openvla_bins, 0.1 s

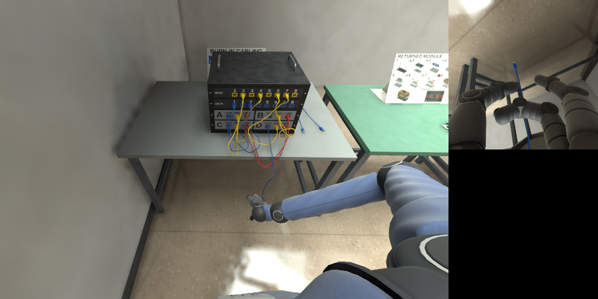R 206 301 1141, 16 3 99, -81 -57 14, 3, tips 0 -22 169, 15 31 178, -15 -25 119. Base. Head -14 46. Camera 1571, 0 -69 -72

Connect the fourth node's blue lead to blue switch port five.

129 139 147 134 135 141 4 128 128 128 128 128 128 128 128 128 128 128 128 128 128
